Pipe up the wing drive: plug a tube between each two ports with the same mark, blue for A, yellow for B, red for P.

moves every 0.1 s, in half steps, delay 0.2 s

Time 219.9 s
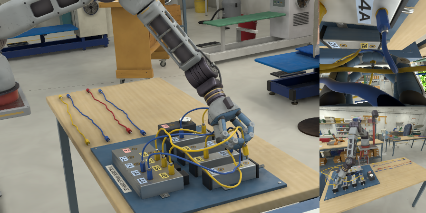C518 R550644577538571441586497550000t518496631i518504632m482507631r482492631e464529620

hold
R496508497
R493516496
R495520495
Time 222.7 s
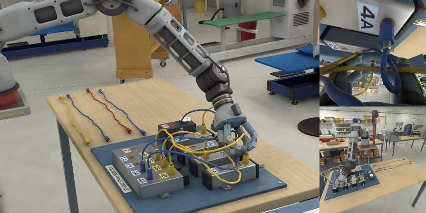C518 R551650576526573437585514551000t518495631i518504632m482507631r482492631e466538621

R500500500t500493499i500506497m500505497r500497497
Rt500483501i500519499m500516499r500486499
Rt500482502i500521500m500518500r500483500
Rt500484501i500519501
Rt500490500i500513500m500506501r500494501
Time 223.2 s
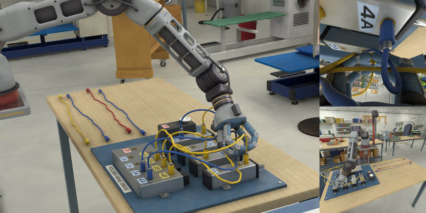C518 R551650576526573437585514551015t518483631i518514630m482515630r482484630e466538621

Rt500494498m500501500r500499500
Rt500501500i500486494m500486494r500514494
Rt500515496i500468484m500472484r500528484
Rt500525489i500461473m500465474r500535473
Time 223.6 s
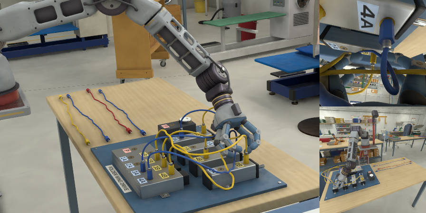C518 R551650576526573437585514551042t518471631i518529630m482525630r482476631e466538621

Rt500521487i500472484m500475485r500525484
Rt500509495i500490502m500482494r500518493
Rt500501502i500503516m500485497r500516496
R499500504t500501502i500506516m500487497r500514496
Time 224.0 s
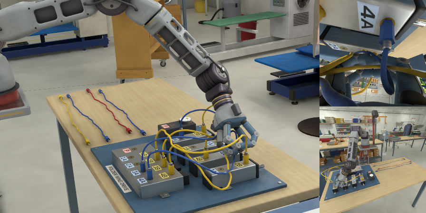C518 R551650576526573437585514551000t518491623i518493609m482506621r482493622e466538621

R491490514t500501500i500507514m500490498r500512497
R480474529t500501499i500509512m500492499r500509499
R468452545t500501499i500509512m500493499r500508499
R461436559i500509512m500493499
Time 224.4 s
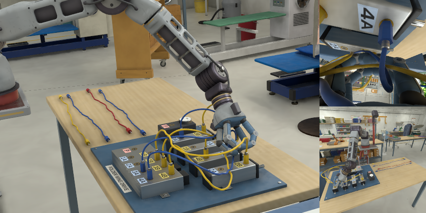C518 R550649577526573437585514551000t518488630i518491617m482505628r482494629e466537621

R453424572r500507497
R447420581t500502498m500493498r500507497
R443416586i500509511r500507497
R443414586t500502498m500494498r500506498
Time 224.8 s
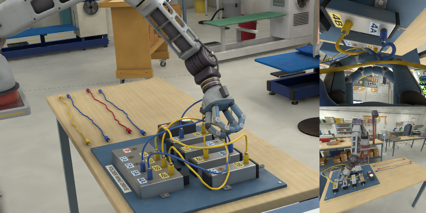C518 R543637588526573437585513551000t518487632i518491619m482506632r482494632e461522628

R441412586i500509511
R441414586r500507497
R444418584t500506498i500516511m500501498r500499498
R449424577t500502498i500519511m500505498r500495498
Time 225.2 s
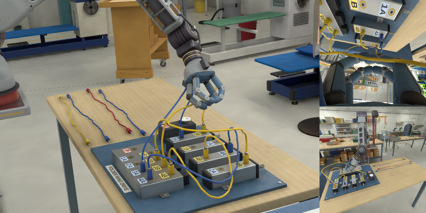C518 R531619606527573437585513551000t518487633i518491620m482506633r482494633e451504638

R458436567t500498497i500522510m500508497r500492497
R465448552t500493498i500521509m500510499r500490499
R476464538t500491499i500516504m500511500r500489500
R485476523t500490500i500513501m500511500r500489500
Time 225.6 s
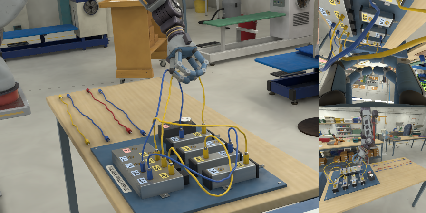C518 R521604622527573437585513551001t518488632i518505627m482510631r482490631e439490646

R493488513t500494499
hold
R500500500
hold
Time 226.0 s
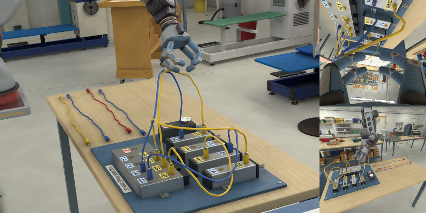C518 R517598628526573437585513551029t518477631i518522631m482522630r482478631e435487649

R500500500
hold
hold
R494480509
R483460521500498502500
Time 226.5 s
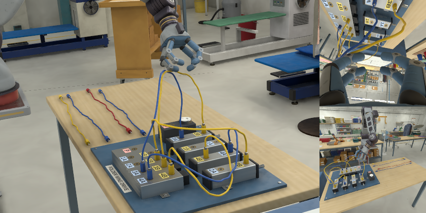C518 R517598628526573437585514551032t518476630i518524631m482524630r482476631e434486649

R462444537496488511500
R443450548489474524500
R427478546482458537500
R423516537478446547500
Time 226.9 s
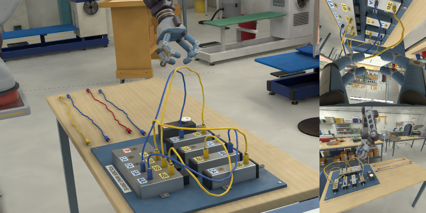C518 R513591632526573437583517553032t518476630i518524631m482524630r482476631e429482650

R422534531477440550500
R424534531477440552500
R424532531477440552500
R428536530477440554500
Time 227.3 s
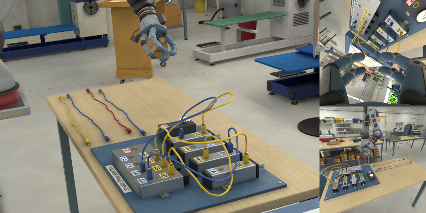C518 R498592640527572436550546573032t518476630i518524631m482524630r482476631e421477654

R428540530475442554500
R432546531475442552500
R432554531477442552500
R434562531477442554500
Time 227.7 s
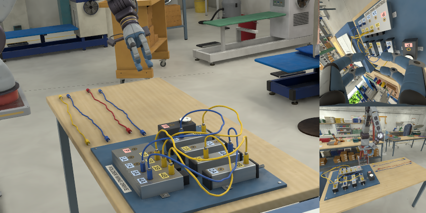C518 R481600648527571435489569571032t518476630i518524631m482524630r482476631e417478662

R438574534475442554500
R440578535475442552500
R442582533477446550500
R446582532480450547500
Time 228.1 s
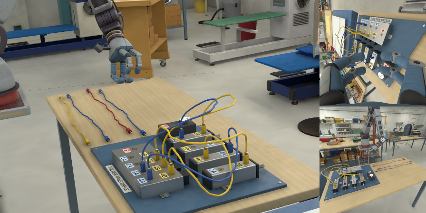C518 R469611654528570434443567548032t518476630i518524631m482524630r482476631e419482670

R453582531481454543500
R455578530481458541500
R459576528482462537500
R464574525485464536500
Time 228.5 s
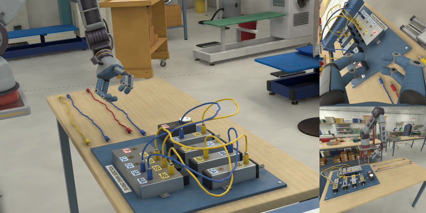C518 R457630661529569434411544507032t518476630i518524631m482524630r482476631e422497688

R468570526487466532500
R468568524488468530500
R469564522488470528500
R473562521488474526500
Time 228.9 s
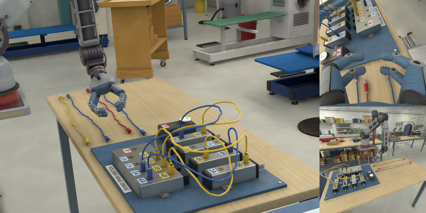C518 R450645667529569433404520479032t518476630i518524631m482524630r482476631e422510699

R478548518492480521500
R485534511493486513500
R491516504496492507500
R497506504499496504500
